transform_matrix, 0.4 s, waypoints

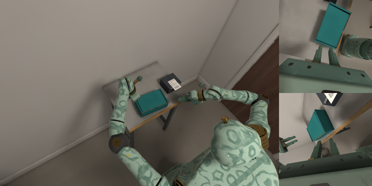R 489 -179 138, 50 55 -67, -30 -61 -73, 26. L 636 78 185, 2 -34 -94, -100 -4 -1, 22. Base. Camera 192 360 1076, 44 -30 -85, -53 -85 3
right matrix: 0.811 -0.301 0.502 0.489 -0.568 -0.613 0.549 -0.179 0.143 -0.730 -0.668 0.138; gripper: 0.026
left matrix: 0.036 -0.999 0.021 0.636 -0.938 -0.041 -0.344 0.078 0.344 -0.007 -0.939 0.185; gripper: 0.022
base: 0.000 0.000 0.000

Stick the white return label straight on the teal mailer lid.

right matrix: 0.485 -0.573 0.661 0.519 -0.869 -0.236 0.434 -0.232 -0.093 -0.785 -0.612 0.138
